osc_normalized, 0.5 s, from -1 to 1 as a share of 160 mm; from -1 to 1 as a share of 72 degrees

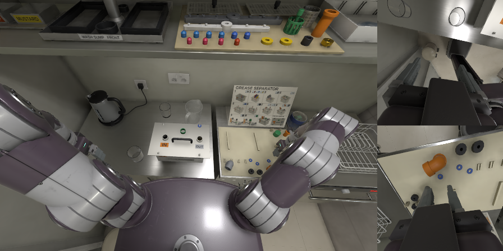R 364 -513 103, -1 1 -100, 1 100 1, 36. L 218 398 358, 1 0 -100, 0 -100 0, 94. Base. Camera 12 1 904, 56 2 -83, 3 -100 0

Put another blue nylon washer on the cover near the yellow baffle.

[-0.002, -0.004, -0.133, -0.002, 0.000, -0.004, 0.23, 0.000, -0.001, 0.000, 0.000, 0.000, 0.000, -1.00, 0.000, 0.000, 0.000]
